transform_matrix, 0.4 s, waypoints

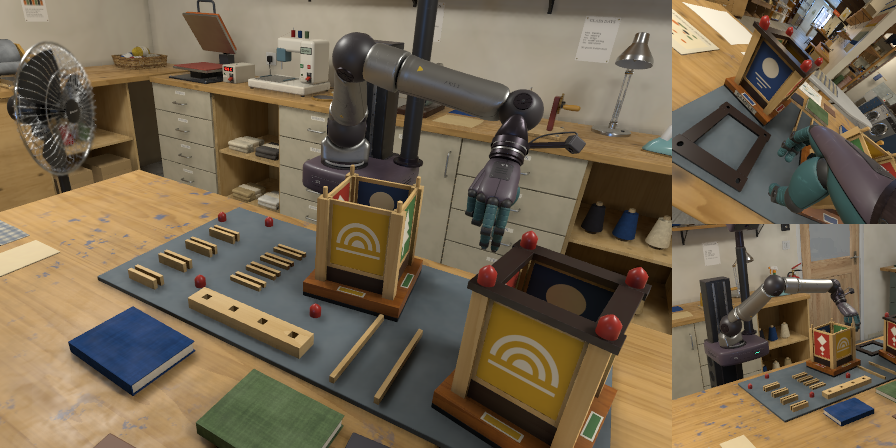R 417 505 130, 2 0 -100, 100 3 2, 39, tips 15 20 124, 23 74 125, 6 74 126, -10 40 66, -22 39 59. Base. Camera 1188 608 493, -79 -44 -44, -50 86 5
matrix: -0.027 0.999 0.023 0.417 1.000 0.027 -0.001 0.505 -0.001 0.023 -1.000 0.130; gripper: 0.039; thumb: 0.015 0.020 0.124; index: 0.023 0.074 0.125; middle: 0.006 0.074 0.126; ring: -0.010 0.040 0.066; little: -0.022 0.039 0.059
base: 0.000 0.000 0.000

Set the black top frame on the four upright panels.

matrix: 0.000 1.000 0.001 0.402 1.000 0.000 0.001 0.600 0.001 0.001 -1.000 0.030; gripper: 0.040; index: 0.023 0.075 0.125; little: -0.021 0.039 0.059
